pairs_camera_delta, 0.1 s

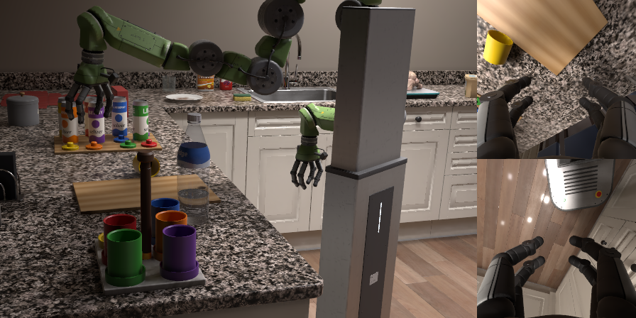R 250 89 2228, -3 96 27, -77 15 -62, 40, tips 18 -28 147, 18 28 146, -18 28 146, -18 -28 146. L -418 -125 1692, -14 93 34, -52 22 -83, 80, tips 19 48 147, 18 -48 147, -18 -48 147, -18 48 146. Base. Camera 1471, 3 -96 -26

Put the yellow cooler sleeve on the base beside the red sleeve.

R: position x=+0 y=+0 z=+0 rotation rx=-0.1 ry=+0.0 rz=+0.0 grip=+1 thumb thumb_x=+0 thumb_y=+0 thumb_z=+0 index index_x=+0 index_y=+0 index_z=+0 middle middle_x=+0 middle_y=+0 middle_z=+0 ring ring_x=+0 ring_y=+0 ring_z=+0 | L: position x=-11 y=+15 z=+26 rotation rx=-3.3 ry=-15.2 rz=-13.0 grip=+1 thumb thumb_x=+0 thumb_y=+0 thumb_z=+0 index index_x=+0 index_y=-1 index_z=+0 middle middle_x=+0 middle_y=-1 middle_z=+0 ring ring_x=+0 ring_y=+1 ring_z=+0 | base forward=+0 left=+0 turn_left=+0.0
